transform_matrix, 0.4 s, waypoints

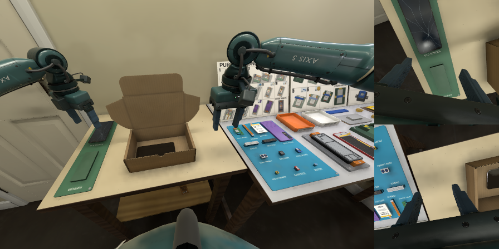R 429 -123 155, -1 -1 -100, -21 98 0, 58. L 488 374 120, 0 -1 -100, -32 -95 1, 90. Base. Head 0 38. Camera 116 0 400, 79 0 -61, 0 -100 0
right matrix: -0.979 -0.206 -0.008 0.429 -0.206 0.979 -0.006 -0.123 0.009 -0.004 -1.000 0.155; gripper: 0.058
left matrix: 0.947 -0.320 -0.004 0.488 -0.320 -0.947 -0.011 0.374 0.000 0.012 -1.000 0.120; gripper: 0.090
base: 0.000 0.000 0.000
head: 0.000 0.662

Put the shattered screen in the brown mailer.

right matrix: -0.979 -0.206 -0.008 0.429 -0.206 0.979 -0.005 -0.123 0.009 -0.004 -1.000 0.155
left matrix: 0.985 0.175 0.005 0.599 0.175 -0.985 0.001 0.407 0.005 0.000 -1.000 0.109
